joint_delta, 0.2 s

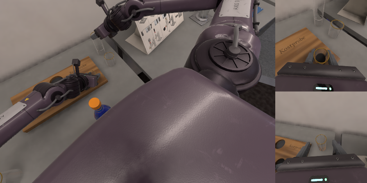R joints 88 81 -101 112 -29 -23 -78, 594 -339 167, 76 8 -64, 11 -99 0, 76. L joints 72 11 -104 84 -21 -20 -93, 514 -185 39, 38 -63 -68, -86 -51 0, 40. Torso joints 781. Base. Head -50 64. Camera 96 -50 611, 28 -33 -90, -76 -65 0

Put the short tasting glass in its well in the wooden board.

L500500500499499500500516 B500500500
